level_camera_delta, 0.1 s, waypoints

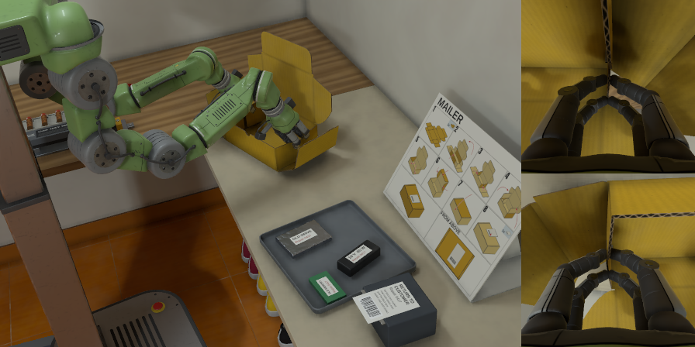R -3 1062 1599, 35 89 29, -64 0 77, 0, tips 18 -6 146, 18 7 146, -18 5 145, -18 -5 145. L -131 1057 1808, 48 79 38, -62 1 78, 0, tips 18 8 147, 18 -7 147, -18 -6 146, -18 7 146. Base. Camera 1134, -6 59 81, 99 10 0

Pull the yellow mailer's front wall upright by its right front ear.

R501507500500500500500t500512494i500481490m500483491r500517491 L501504500500500500503t500502499i500498499m500497499r500503499 B500501500
